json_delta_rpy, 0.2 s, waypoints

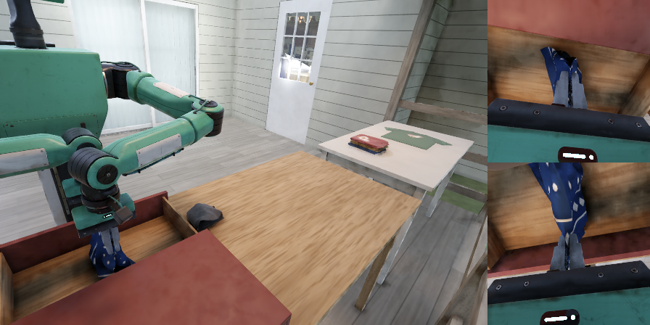R 451 21 948, 0 0 -100, -2 -100 0, 4. L 583 18 946, 0 0 -100, -1 -100 0, 3. Base. Camera 1081 -50 1391, -65 62 -44, 66 75 7

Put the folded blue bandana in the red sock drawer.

{"right": {"position": {"x": -0.7, "y": -13.5, "z": -11.5}, "rotation": {"roll": -0.1, "pitch": 0.2, "yaw": 0.5}, "grip": 0.05}, "left": {"position": {"x": 0.0, "y": -12.8, "z": -11.4}, "grip": 0.05}, "base": {"forward": 0.0, "left": -0.5, "turn_left": 0.0}}
